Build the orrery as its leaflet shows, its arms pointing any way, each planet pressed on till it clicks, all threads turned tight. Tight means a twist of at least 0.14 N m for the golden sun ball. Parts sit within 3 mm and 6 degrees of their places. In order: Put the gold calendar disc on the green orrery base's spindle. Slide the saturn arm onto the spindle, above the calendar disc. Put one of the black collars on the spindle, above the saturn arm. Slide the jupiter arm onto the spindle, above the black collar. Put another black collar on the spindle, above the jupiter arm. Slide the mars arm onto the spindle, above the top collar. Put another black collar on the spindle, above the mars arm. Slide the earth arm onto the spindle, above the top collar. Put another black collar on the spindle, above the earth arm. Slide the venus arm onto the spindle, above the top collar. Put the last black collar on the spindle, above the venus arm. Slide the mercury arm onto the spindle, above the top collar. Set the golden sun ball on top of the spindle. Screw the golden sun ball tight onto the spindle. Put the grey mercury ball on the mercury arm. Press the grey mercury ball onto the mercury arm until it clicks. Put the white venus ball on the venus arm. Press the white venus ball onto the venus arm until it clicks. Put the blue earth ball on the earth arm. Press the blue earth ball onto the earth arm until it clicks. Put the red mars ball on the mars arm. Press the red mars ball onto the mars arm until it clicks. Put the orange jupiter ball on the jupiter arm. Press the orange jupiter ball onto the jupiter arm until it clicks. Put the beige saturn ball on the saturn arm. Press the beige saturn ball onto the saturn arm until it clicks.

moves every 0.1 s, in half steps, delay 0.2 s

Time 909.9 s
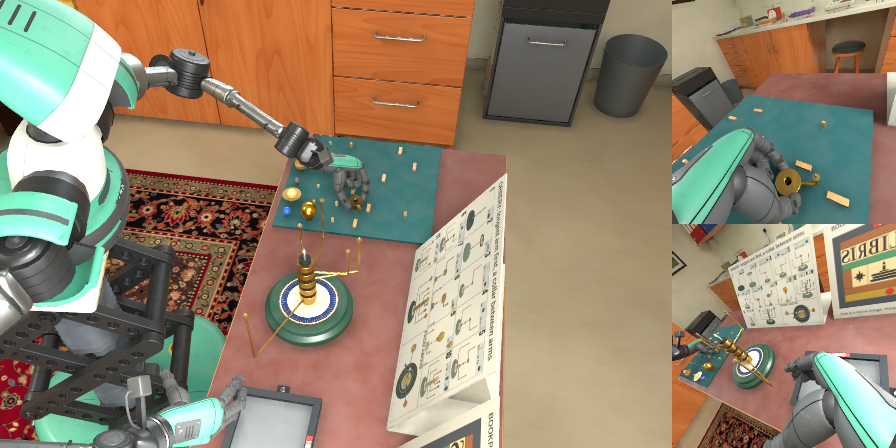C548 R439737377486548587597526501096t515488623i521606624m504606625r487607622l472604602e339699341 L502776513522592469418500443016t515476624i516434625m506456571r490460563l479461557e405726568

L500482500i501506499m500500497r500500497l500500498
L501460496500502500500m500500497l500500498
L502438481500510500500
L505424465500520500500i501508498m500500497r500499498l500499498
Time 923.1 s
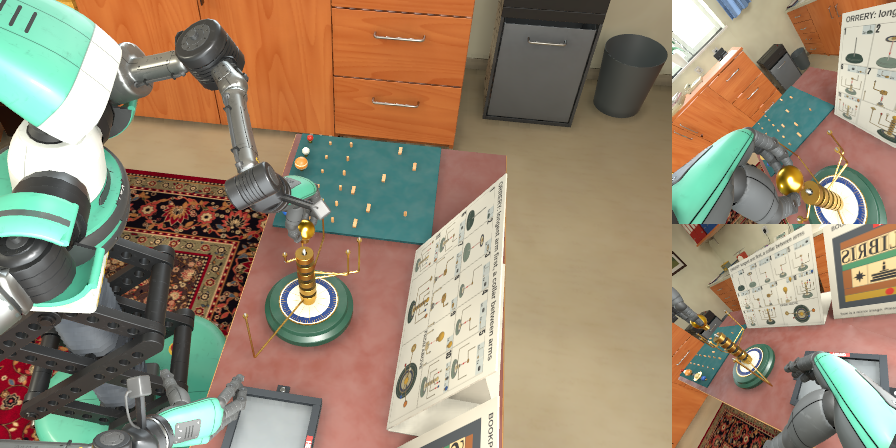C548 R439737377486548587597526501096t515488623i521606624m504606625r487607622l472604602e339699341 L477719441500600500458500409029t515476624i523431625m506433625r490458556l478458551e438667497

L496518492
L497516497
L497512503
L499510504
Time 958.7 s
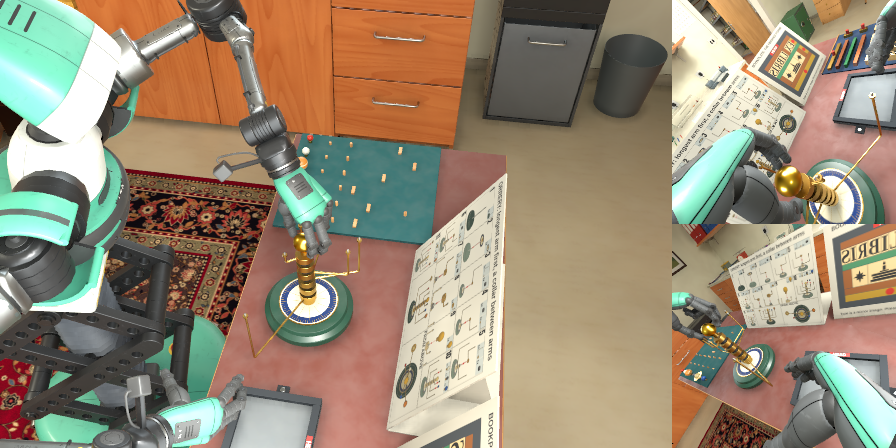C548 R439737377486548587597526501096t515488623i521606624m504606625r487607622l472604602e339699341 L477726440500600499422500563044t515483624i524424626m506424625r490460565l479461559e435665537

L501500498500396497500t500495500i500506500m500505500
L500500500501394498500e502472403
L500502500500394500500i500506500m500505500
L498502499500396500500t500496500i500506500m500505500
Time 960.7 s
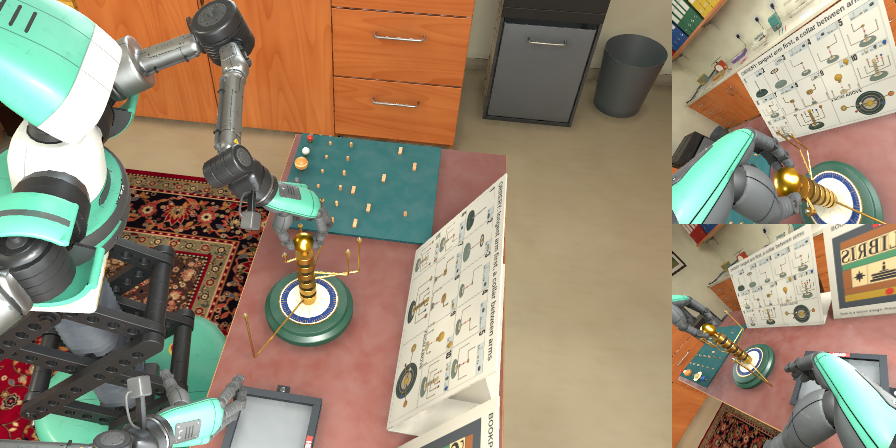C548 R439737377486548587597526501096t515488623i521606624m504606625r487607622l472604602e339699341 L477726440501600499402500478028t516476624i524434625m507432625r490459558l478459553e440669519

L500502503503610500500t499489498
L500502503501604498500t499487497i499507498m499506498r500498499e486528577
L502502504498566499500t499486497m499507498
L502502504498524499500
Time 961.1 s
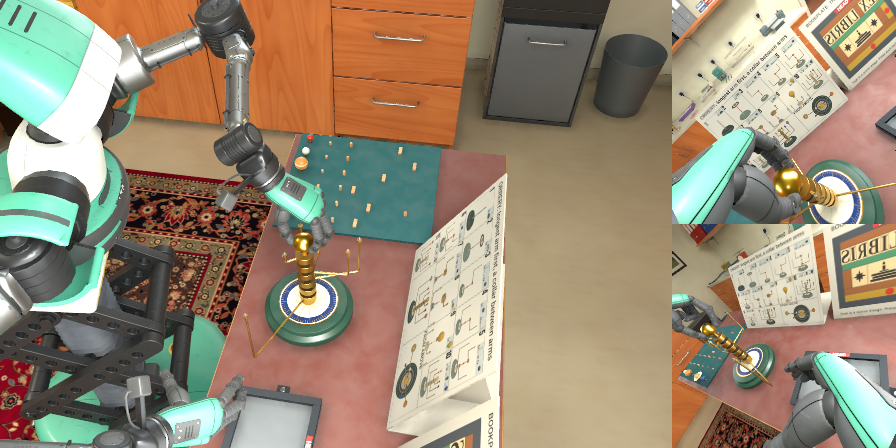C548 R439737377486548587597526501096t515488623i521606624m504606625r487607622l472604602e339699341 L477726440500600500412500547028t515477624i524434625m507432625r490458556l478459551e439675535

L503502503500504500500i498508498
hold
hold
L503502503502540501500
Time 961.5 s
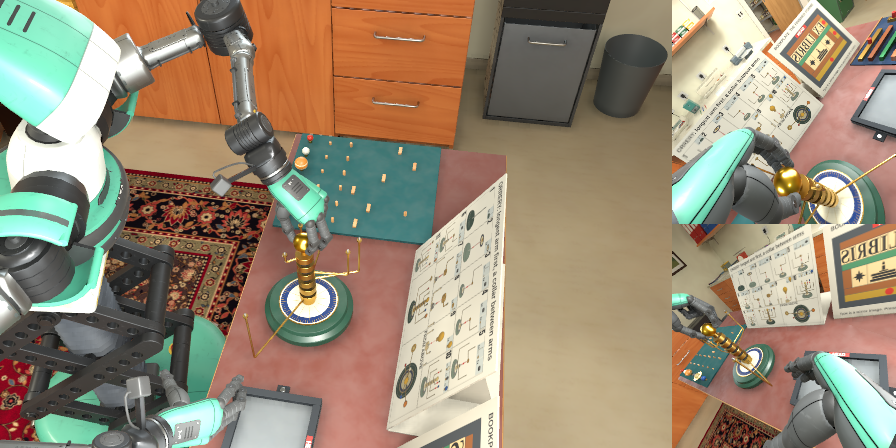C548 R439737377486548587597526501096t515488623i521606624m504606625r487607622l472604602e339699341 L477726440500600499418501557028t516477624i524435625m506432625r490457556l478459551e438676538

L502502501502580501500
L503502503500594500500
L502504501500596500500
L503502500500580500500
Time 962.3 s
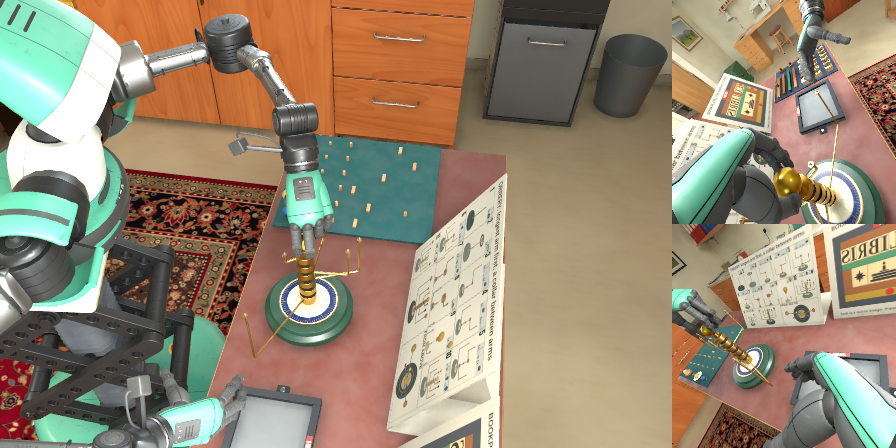C548 R439737377486548587597526501096t515488623i521606624m504606625r487607622l472604602e339699341 L477726440501600500485500599028t516477624i524435625m506433625r490457556l478459551e439688539

hold
L503502500501546498500
L503502500503590500500e520522441
L503502497502610501500
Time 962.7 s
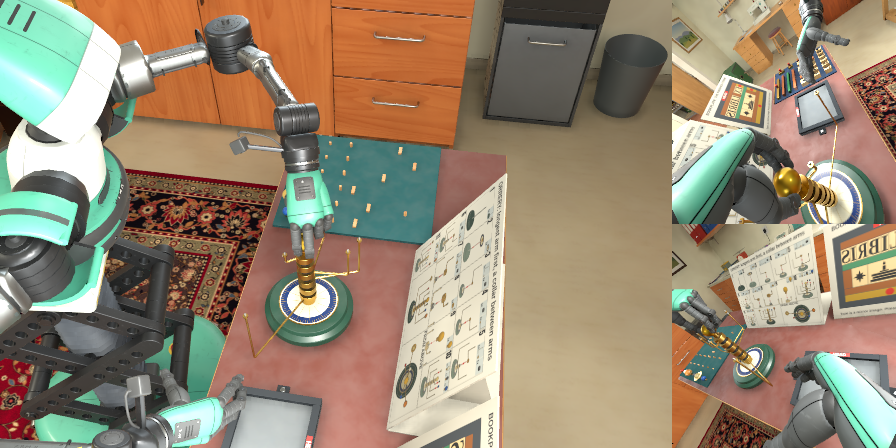C548 R438737377486548587597526501096t515488623i521606624m504606625r487607622l472604602e339699341 L477726440501600500497500600028t515477624i524435625m506432625r490457556l478459551e440690537

L503502497500604500500
L501502496499568502500
hold
L502502494500506500500
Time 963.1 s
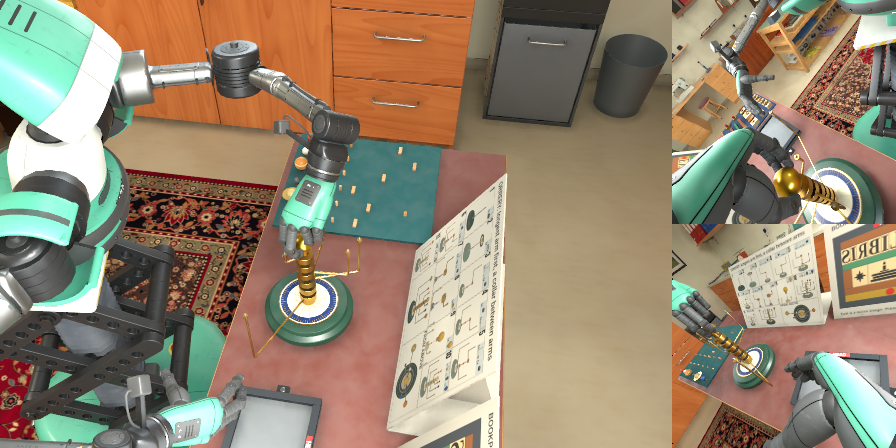C548 R439737377486548586597526501096t515488623i521606624m504606625r487607622l472604602e339699341 L477726440500600499560500580028t515477624i524435625m506433625r490457556l478459551e444693521

hold
hold
L502502494501542498500e502484450
L502502494503578500500
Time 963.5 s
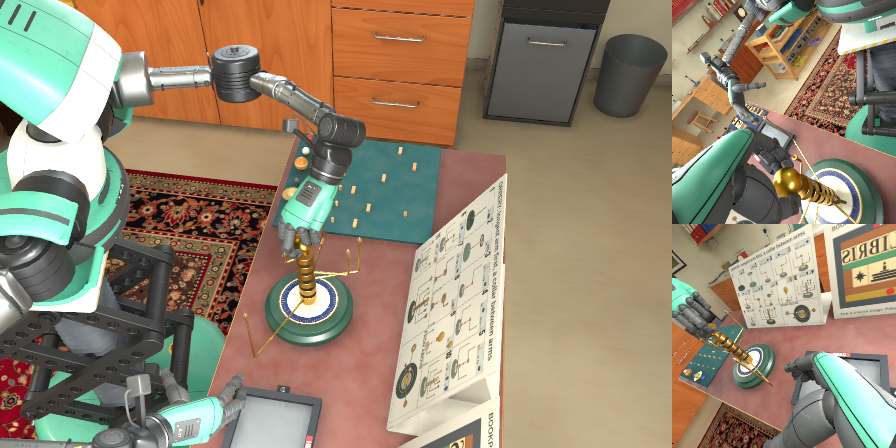C548 R439737378486548586597526501096t515488623i521606624m504606625r487607622l472604602e339699341 L477726440500600499562500578028t516477624i524435625m506433625r490457556l478459551e444693520

L501500493502560501500e499476426
L501500493500524500500
Lt496485496
hold
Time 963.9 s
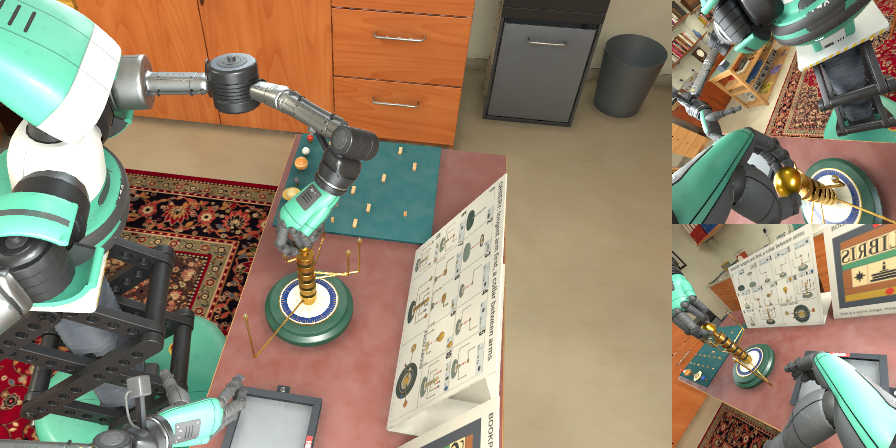C548 R439737377486548587597526501096t515488623i521606624m504606625r487607622l472604602e339699341 L477726440500600500587500550028t516477624i524435625m506433625r490457556l478459551e444690508

Lt496486496i499507498
L501500493500498500500t498494499i499503499m500503499
L501498493499492502500t501500500i500499500m501500500
L499498494499480502500t500501500m500499500
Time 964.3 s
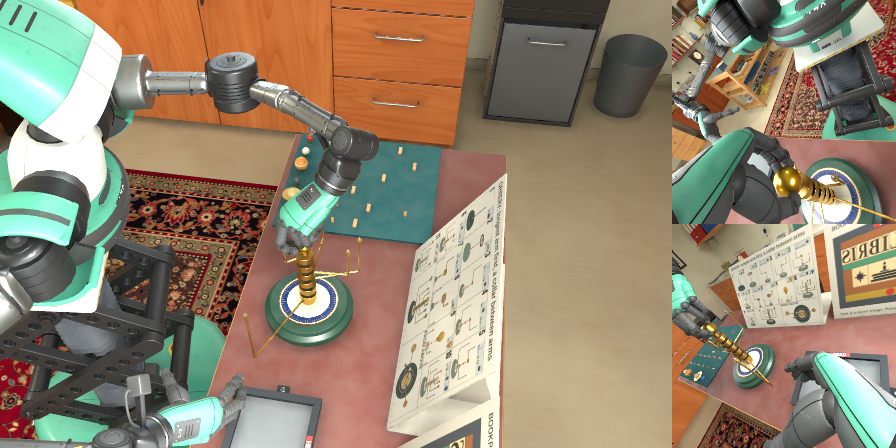C548 R439737377486548586597526501096t515488623i521606624m504606625r487607622l472604602e339699341 L477726440501600500586500550028t516477624i525434625m506433625r490457556l478459551e444690508

L498500496500468500500t500501500i500499500m500498500
L498502499498444499500t499501500i500498500m499497500
L500502500498418499500t500502500i500497500m500496500e492498595
L500502503497402500500t500504500i500492500m500493500r500501502l500501501
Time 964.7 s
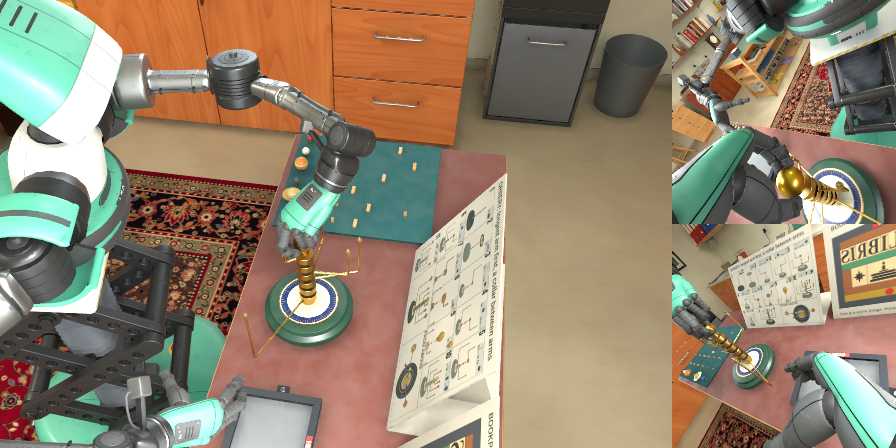C548 R439737377486548587597526501096t515488623i521606624m504606625r487607622l472604602e339699341 L477726439501600500571499571034t515480624i525432625m506431625r490457556l478459551e445691516

L500500503497396500500t500505500i499493500r500502506l501502505
L500502503497396500500t500502500r500501505l500501504e476466579
L499502502497400500500t500499500r500501503l500501503
L499500502496402499500t500498500r500502504l500500502
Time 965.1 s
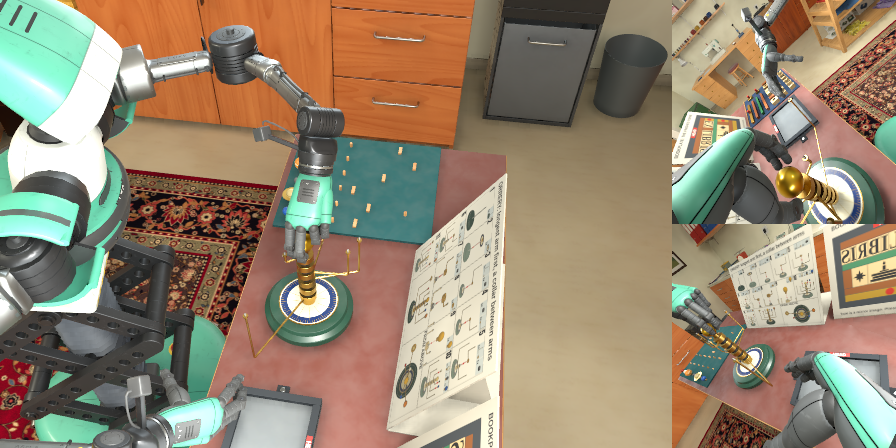C548 R439737377486548587597526501096t515488623i521606624m504606625r487607622l472604602e339699341 L477726440500600501504499600045t515485624i524424625m506424625r490459560l478460555e441687535

L500502503497404497500
L500502503498404499500e487432494
L502502501498402499500r500500502l500500502
L502502501498402499500
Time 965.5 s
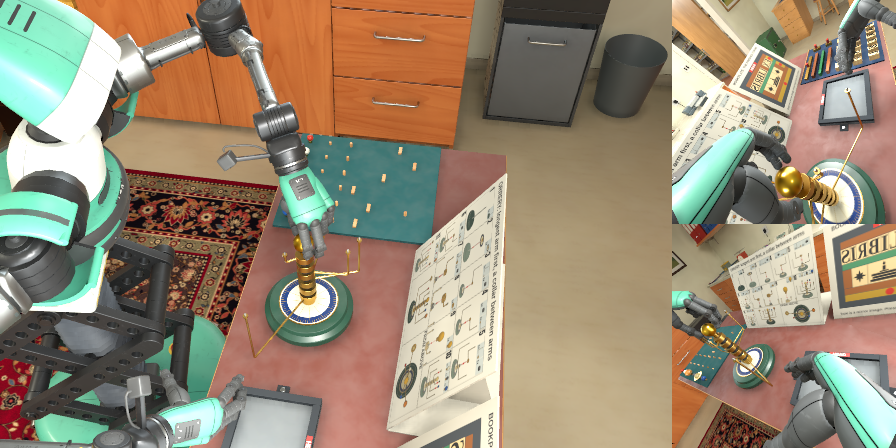C548 R439737377486548587597526501096t515488623i521606624m504606625r487607622l472604602e339699341 L477726440500600500438500578044t515483624i524424625m506424625r490461564l478460556e437675540

L500502500498398499500e504452436
L500502500500396500500t500496500i500504500m500503500r500499501l501501502
L500500500500396500500t500495500i500505500m500504500e506466409
L500500500500396500500i500505500m500504500l501500501
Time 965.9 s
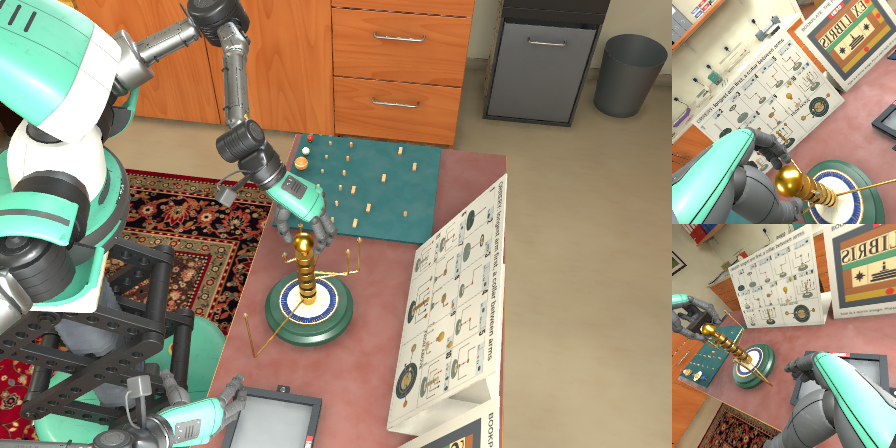C548 R439737377486548587597526501096t515488623i521606624m504606625r487607622l472604602e339699341 L477726440500600499401500516043t515482624i524425625m506424625r490460566l478461558e438666528

L498502499501394498500t500496500i500505500m500504500
L498502499502394501500t500501500i500505500m500504500e511526402
Re500498500 L498502499502396501500i500505500m500504500e515554413
L496504499502410501500i500505500m500504500
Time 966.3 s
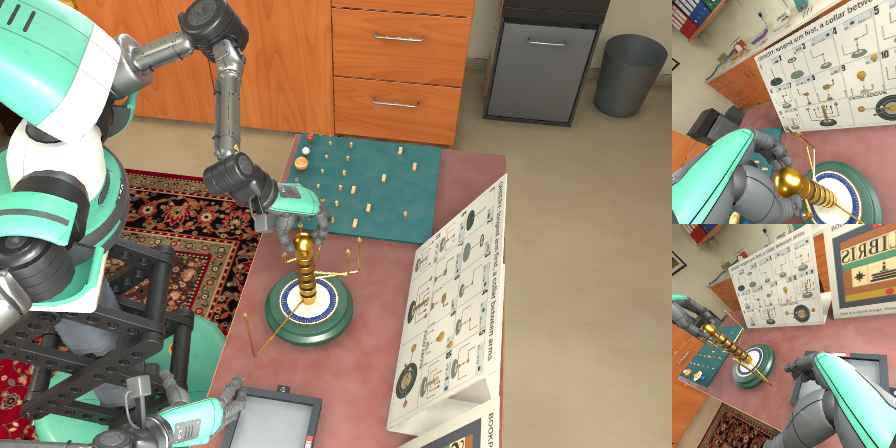C548 R439737377486548587597526501096t515488623i521606624m504606625r487607622l472604602e339699341 L477726440501600498418500442033t515479624i524431625m506430625r490460566l479461559e439666509

L494504501t500498500i500501500m501500500
L494502501502498501500t500492499i499503499m500503499r500500499l500500499
L494502501502526501500t501486497i499506498m500505498r500500497l500500497
L497502500502542501500t501484497i499508498m499507498
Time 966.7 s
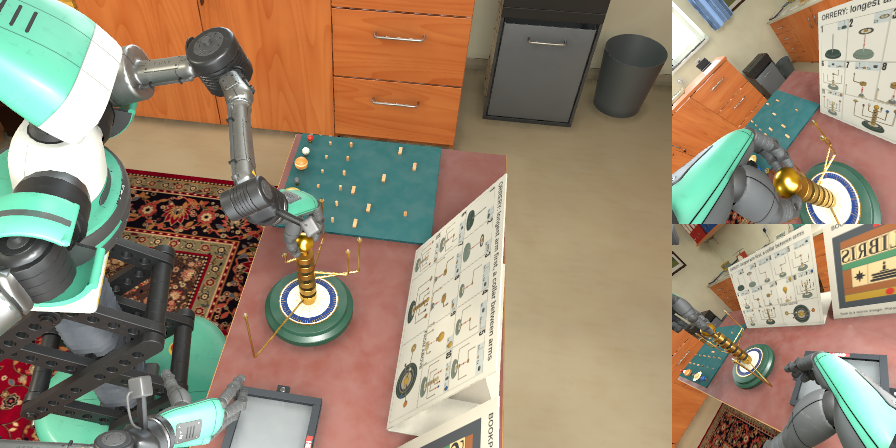C548 R439737377486548587596526501096t515488623i521606624m504606625r487607622l472604602e339699341 L477726440501600499445500417031t515478624i524433626m507430625r490460566l479461559e441672501

L499502502502562501500t500486497m500507498r500500497e500480550
L499502502502576501500t500486497i499510498m500508498r500500497l501499498
L499502502502582501500l501499498
L500502500502572501500t499486497r500500497l501499498
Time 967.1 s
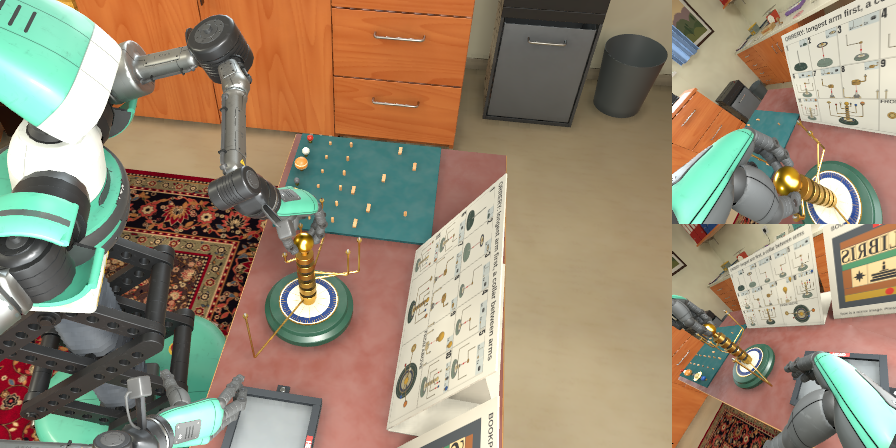C548 R439737377486548587597526501096t515488623i521606624m504606625r487607622l472604602e339699341 L477726440501600499415500447028t517476624i524433626m506432625r490460562l479460556e441669510

L500502500500542500500t497485496r500500497l500500498
L499502502500514500500
Lt494485496r500499497l500500498
hold
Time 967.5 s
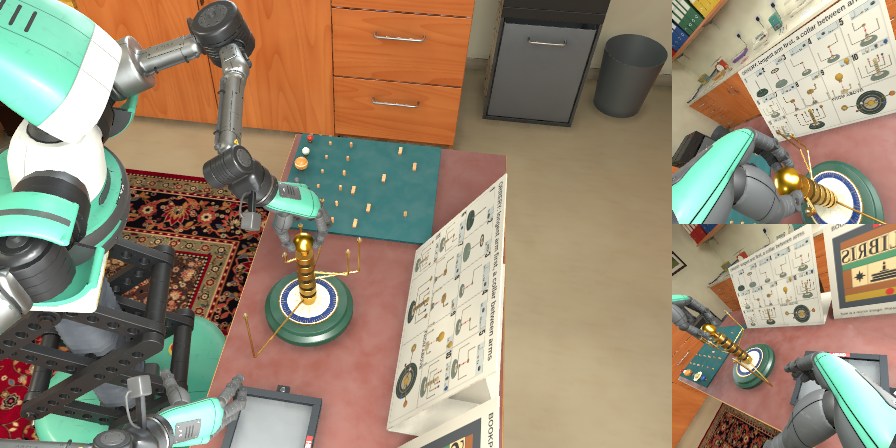C548 R439737377486548587597526501096t515488623i521606624m504606625r487607622l472604602e339699341 L477726440501600499402500478027t520476624i524434626m506433625r490460559l479460553e441670519

L500500503500498500500t495491498i499505498m500504498r500500499
L500500503500494500500t499498500i500501500m500501500r500501501l500500501
L499500502500486500500t500501500i500499500m500499500
L499500502500472500500t500501500i500499500m500499500r500500501
L499500502500456500500t500502500i500498500m500498500
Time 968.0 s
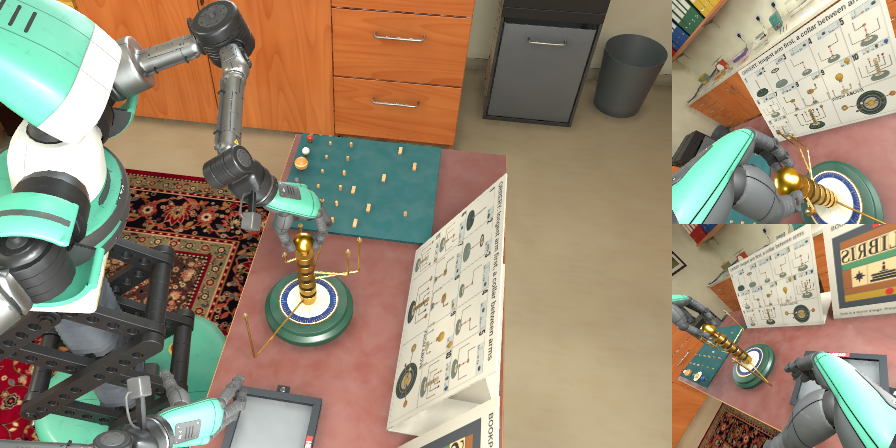C548 R439737377486548587597526501096t515488623i521606624m504606625r487607622l472604602e339699341 L477726440501600499403500475029t520477624i525433626m506432625r491460558l479460553e441670518

L499502502500440500500t500502500i500498500m500497500
L498504499500436500500t499507500i499491500m500493500r500500502l500500502e499504445
L498504499500460500500t497506500r500501503l500501504
Lt497503500r500500502
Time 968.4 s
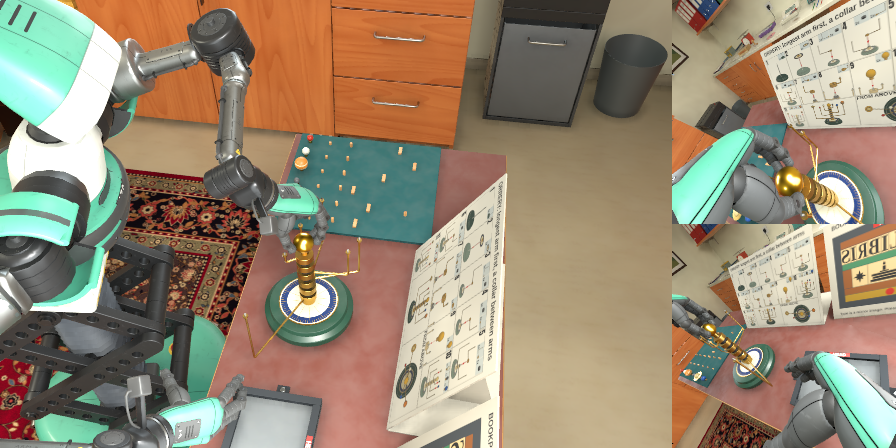C548 R439737377486548586597526501096t515488623i521606624m504606625r487607622l472604602e339699341 L477726440500600499418500442034t519479624i525431626m506429625r491460559l479460553e441671508

Lt497500500i500499500r500500502l500501504
Lt498494500i500507500m500504500r499499505
Lt498494500m500505500l501500502
Lt499494500i500507500m500505500
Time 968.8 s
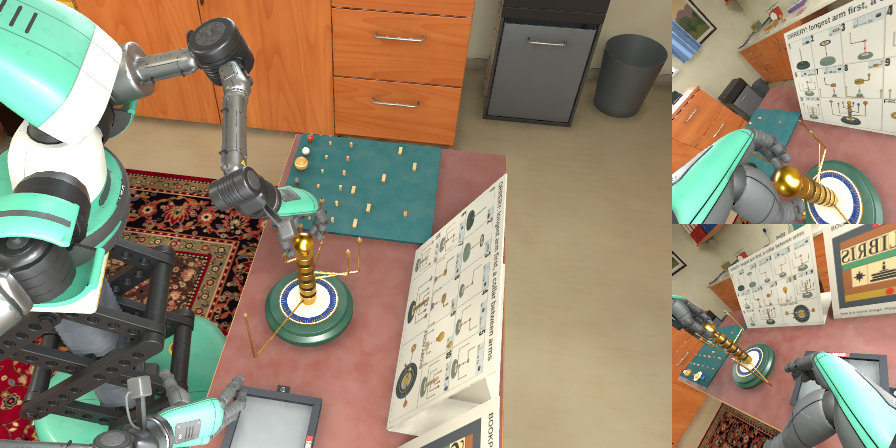C548 R439737377486548587597526501096t515488623i521606624m504606625r487607622l472604602e339699341 L477726440500600500425500433045t516483624i524423626m506424625r491460562l478461558e441671506

Lt500495500i500507500m500505500r500500501
Lt500496500i500507500m500505500
Lt500501500i500502499m500505500
Lt500498500i499505499m500501500
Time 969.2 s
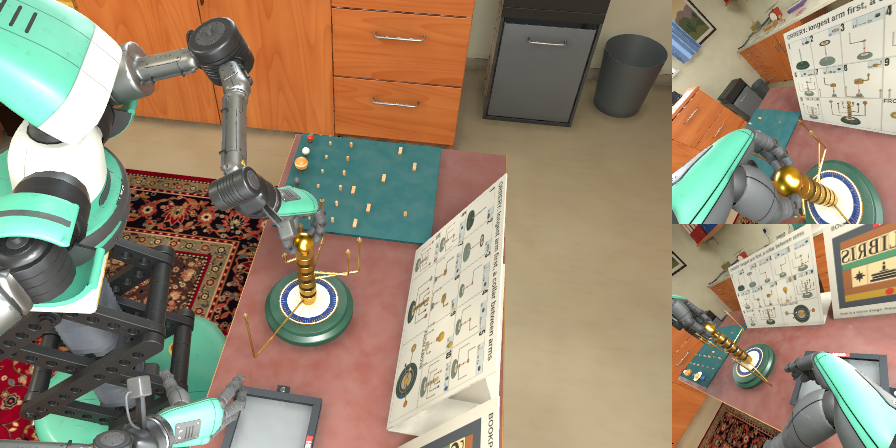C548 R439737377486548587597526501096t515488623i521606624m504606625r487607622l472604602e339699341 L477726440500600500425500434031t515477625i524431626m506430625r490460566l479461559e441671506

L498502499t501485496i498510497m500505497r500500498l500500499
Lt502473492i498516496m500510496r500500497l500500497
Lt503467488i497519494m500514494
L500500500500504500500t503470490r500500497
L500500500500516500500t502478494i498515496m500510497r500500497l501499498
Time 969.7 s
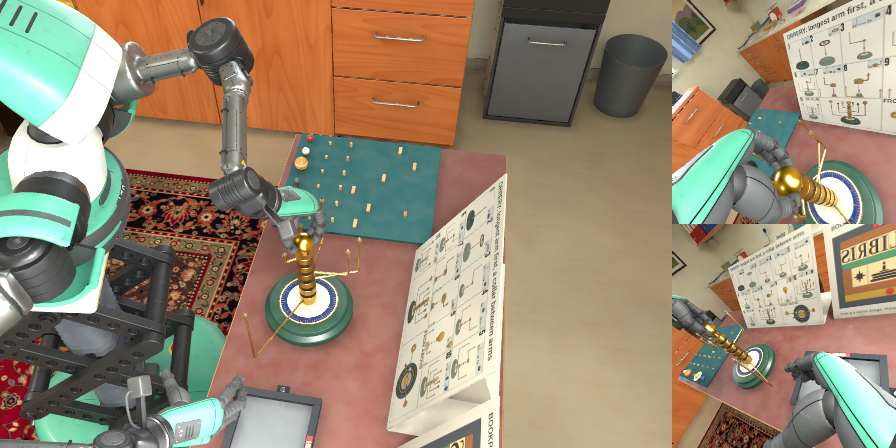C548 R439737377486548587597526501096t515488623i521606624m504606625r487607622l472604602e339699341 L477727440500600500425500434027t515475624i524433626m506432625r490460564l479461557e441671506

L500500500500528500500t503477493l501499498
L500500500500534500500t502474492i498517495m500511496r500500497l501499498
L500500500500534500500t501470490i497518494m500512495l500500498
L501500498500536500500t499469489i496519494m500513495r500499497l500500498
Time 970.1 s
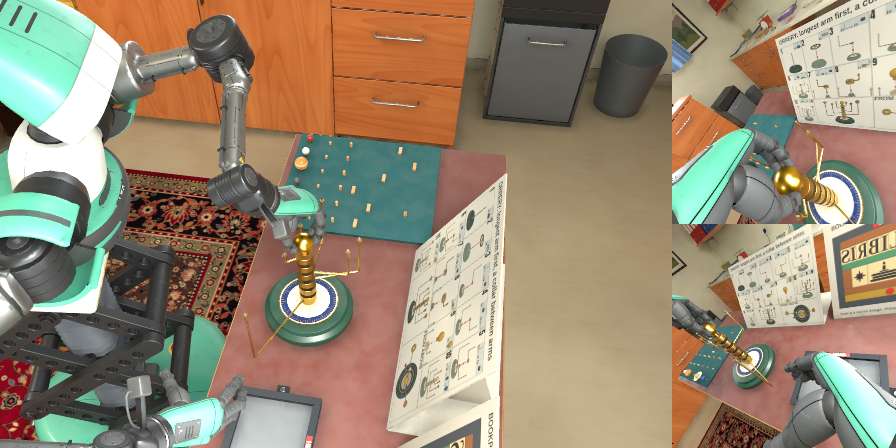C548 R439737377486548587597526501096t515488623i521606624m504606625r487607622l472604602e339699341 L477726440500600500417500445027t517475624i525434626m506433625r490460561l479460555e441671511

L501500498500536500500l500500498e496490533
L501500498500536500500m500512495r500499498l500499498
L501500498500530500500t497469488r500499498
L501500498498518499500
